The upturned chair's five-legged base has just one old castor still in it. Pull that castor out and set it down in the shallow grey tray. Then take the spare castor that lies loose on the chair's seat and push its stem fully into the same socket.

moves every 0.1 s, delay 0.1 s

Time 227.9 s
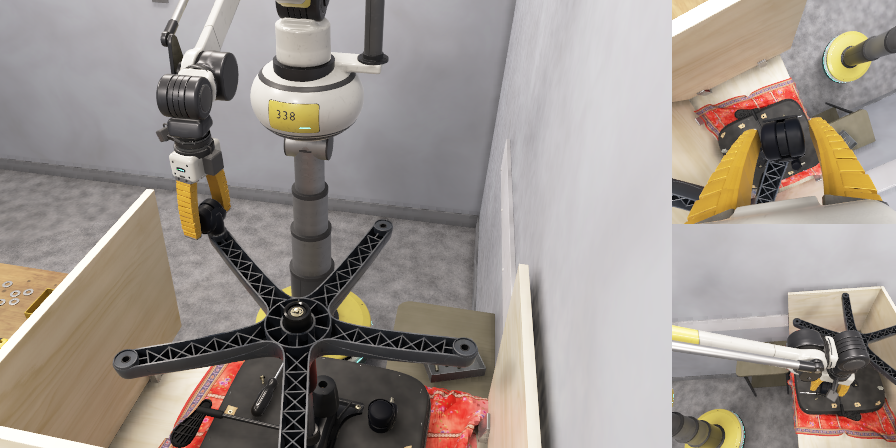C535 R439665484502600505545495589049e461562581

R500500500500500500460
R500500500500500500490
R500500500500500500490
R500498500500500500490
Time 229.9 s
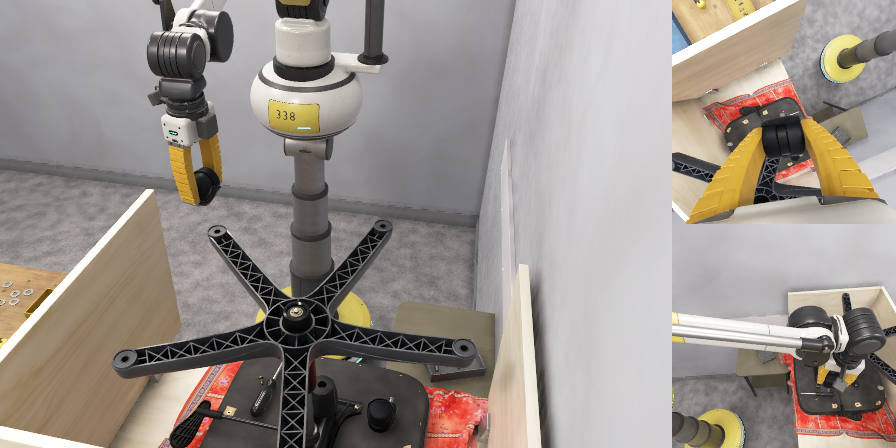C535 R440647483502600505546495589047e462555585

R533508510499507500500
R543513514499509500500
R547516516499509499500
R548517516499509499500
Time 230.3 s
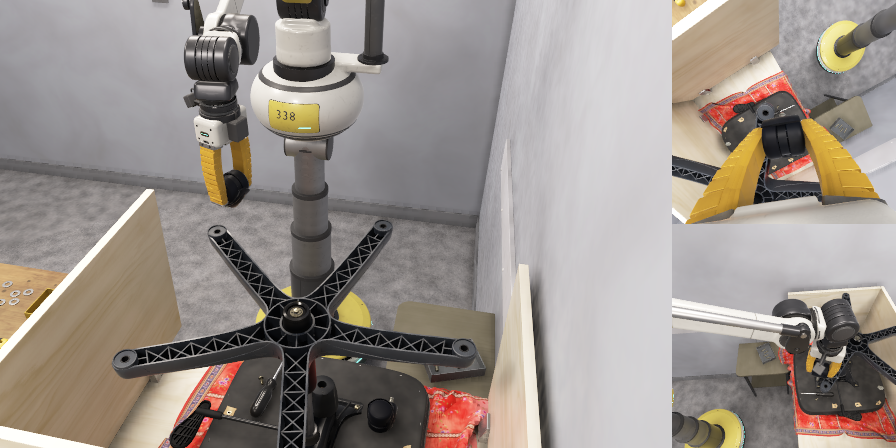C535 R457652489502600502556497583047e469548589

R548518516499509499500
R549518516498509499500
R548518515498509499500
R547518516499509498500
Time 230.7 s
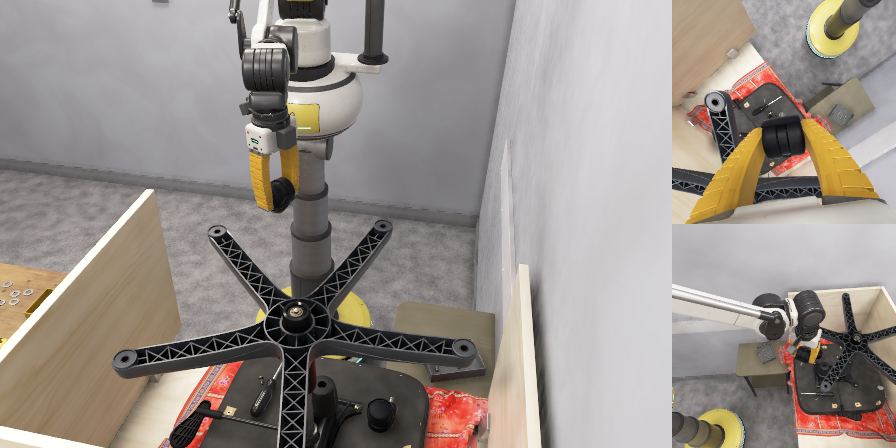C535 R478660495503600498567499574047e478544591

R547518515499509498500
R548518515499510499500
R547518516499509499500
R548519517498509499500
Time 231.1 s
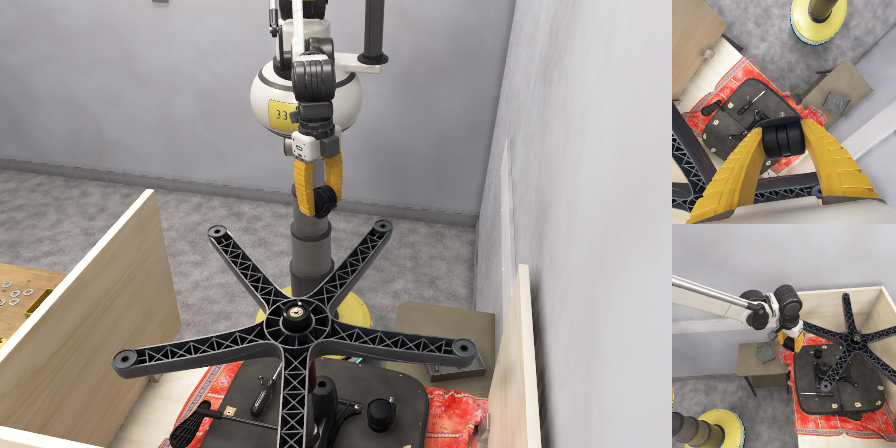C535 R498668502504600496577500564047e486544592

R547518516498510498500
R548518516499510498500
R548519516499509499500
R548519515498509499500
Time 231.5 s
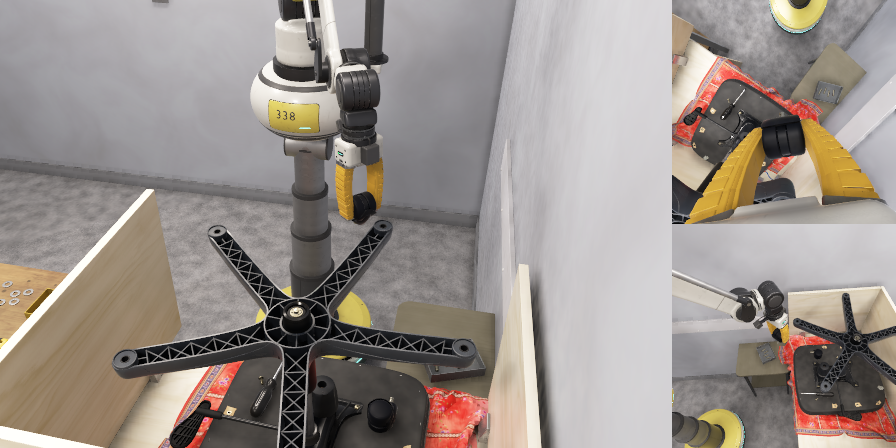C535 R519676509504600492585501553047e496546592

R548518516498509499500
R548518517499509498500
R548519516499509498500
R548519515498509499500
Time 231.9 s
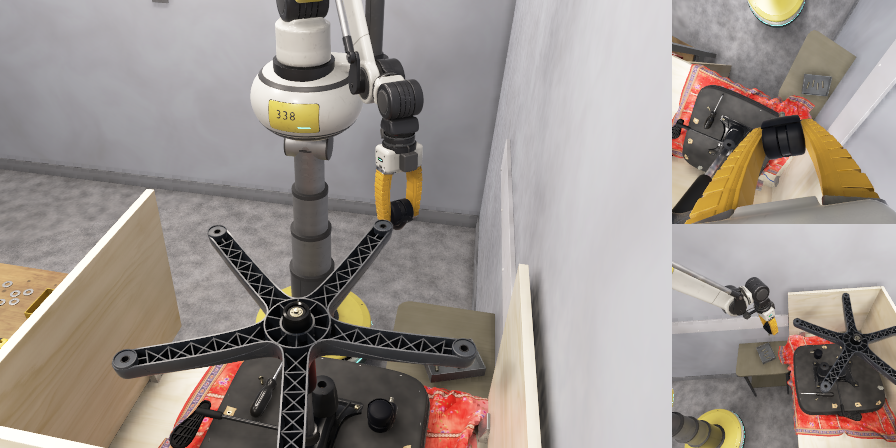C535 R542686516504599488592501539047e508550592

R547519515498508499500
R547519516499508499500
R546520516499508499500
R546522516499508499500
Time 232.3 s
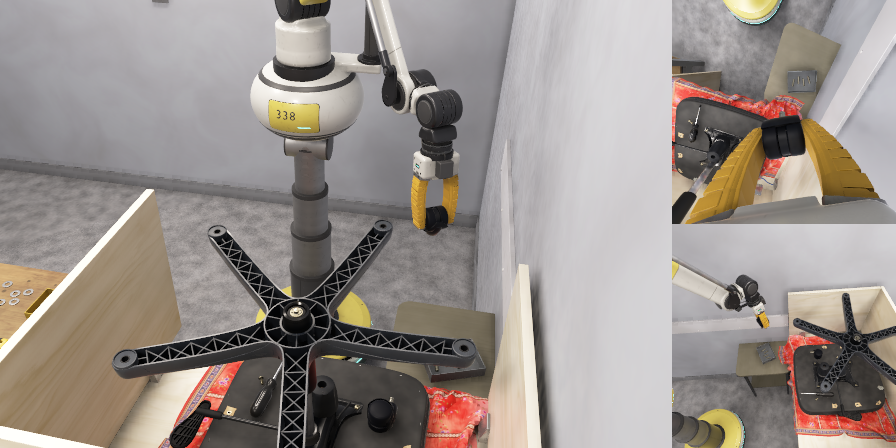C535 R563694523503599485596501527047e520557593

R544523515498508498500
R542524514498507498500
R533524511499505499500
R521522507500503500500
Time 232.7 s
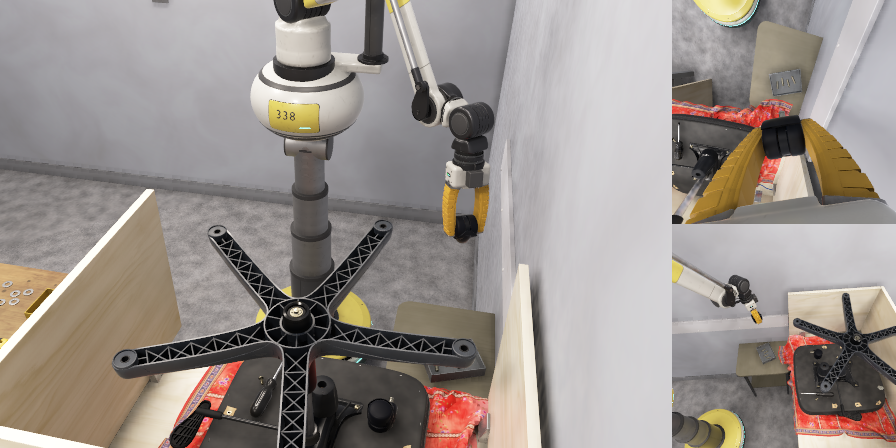C535 R578704528502599483598501518047e532567595

R510515503500502499500
hold
R500501501
hold
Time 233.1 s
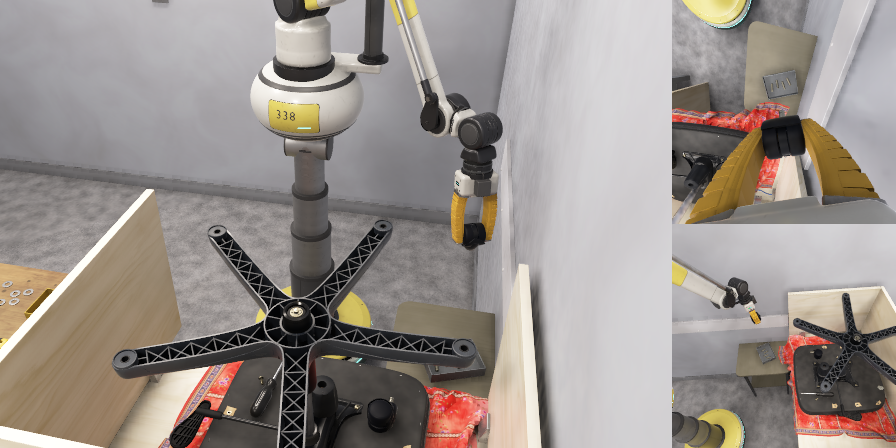C535 R580708529503598483599500516047e534571594

hold
hold
R500503500e500503500
R500507500e500508500
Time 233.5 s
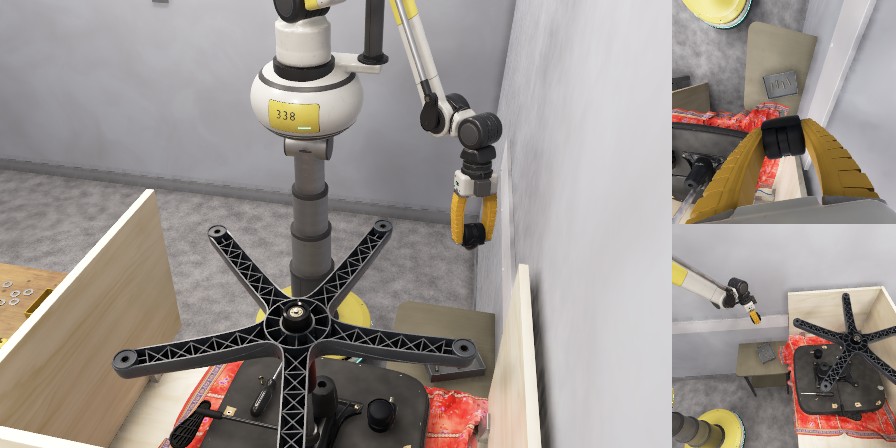C535 R580709529503599483599500516047e534571594

R500512500e500512501
R500515500e500515500
R500518500e500518500
R500522500e500522500
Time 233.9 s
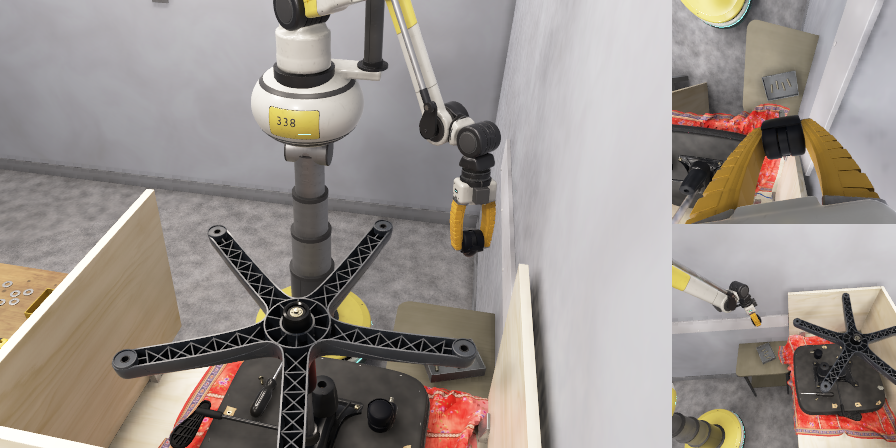C535 R580715529503598483599500516047e534578594

R500525500e501524499
R500525500e501524499
R500522500e500522500
R500522500e500522500
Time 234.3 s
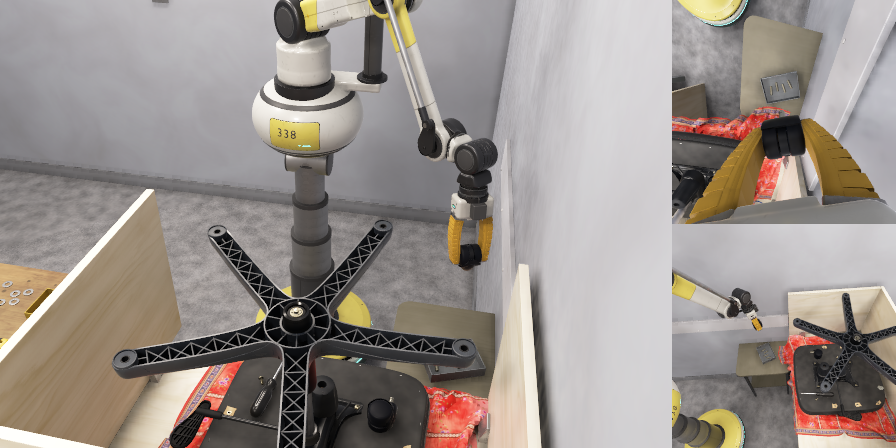C535 R580726528503598483599500516047e534588594

R500519500e500520500
R500522500e500522500
R500522500e500522500
R500520500e500520500
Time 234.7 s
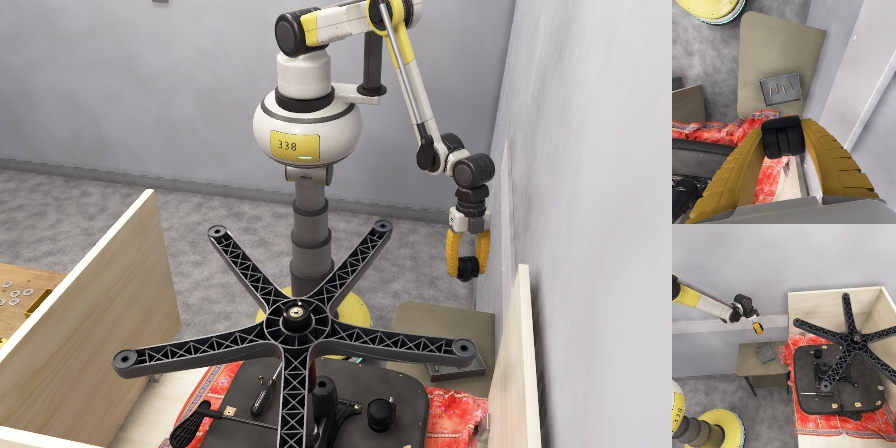C535 R580735528503598483599500516047e534598594

R500519500e500519500
R500519500e500519500
R500519500e500519500
R500519500e500519500
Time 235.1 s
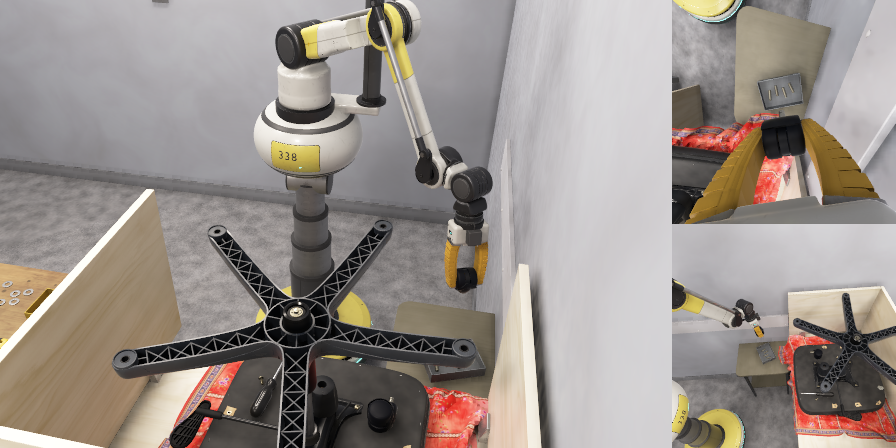C535 R580745528503598483599500516047e534606594

R500519500e500519500
R500517500e500517501
R500516500e500516501
R500515500e500516501
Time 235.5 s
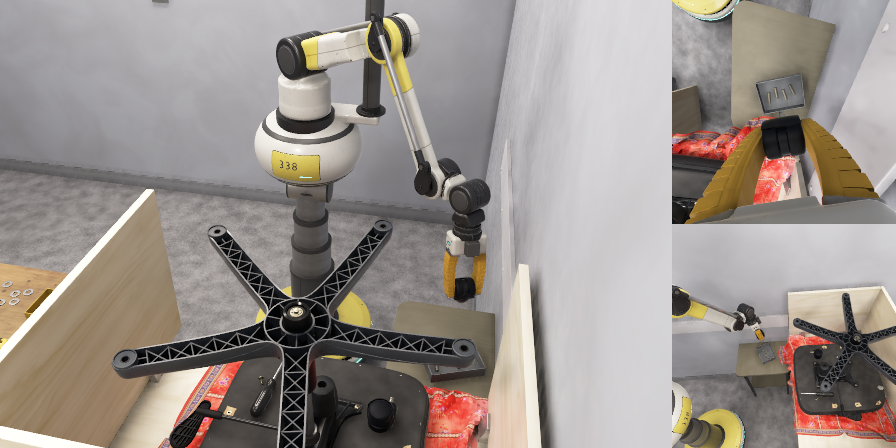C535 R580751528503598483599500516047e534614594

R500518500e500519501
R500522500e500522500
R500520500e500520500
R500520500e500520500
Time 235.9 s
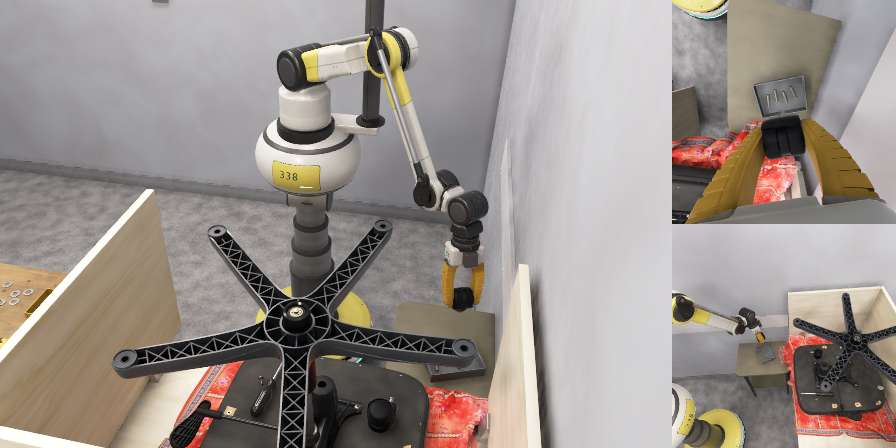C535 R580761528503598483599500516047e534622594

R499521500e500521500
R500521500e500521500
R500521500e500521500
R500521500e500521500
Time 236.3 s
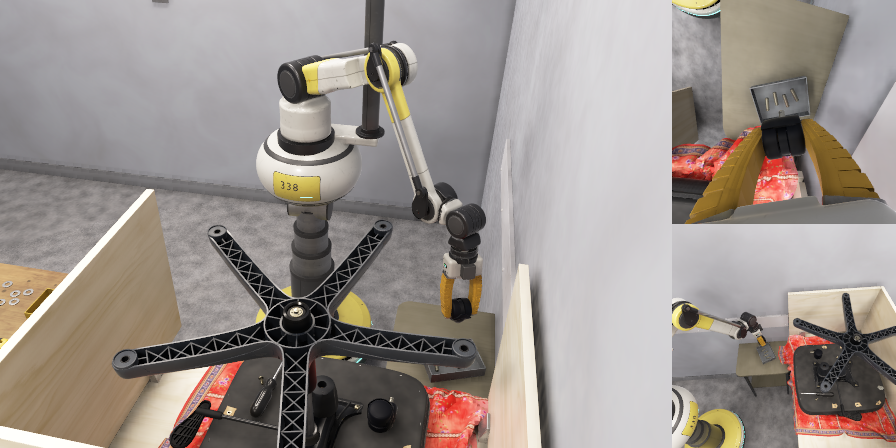C535 R580770528503599483599500516047e534631594

R500520500e500520500
R500518500e500519501
R500520500e500521501
R500522500e500522500
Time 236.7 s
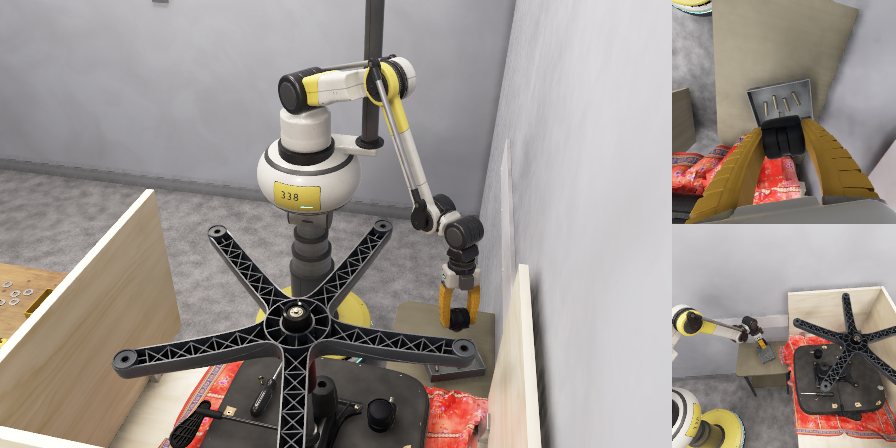C535 R580778528503598483599500516047e534640594

R500521500e500521500
R500516500e499517502
R500512501e499513502
R500507500e500508501
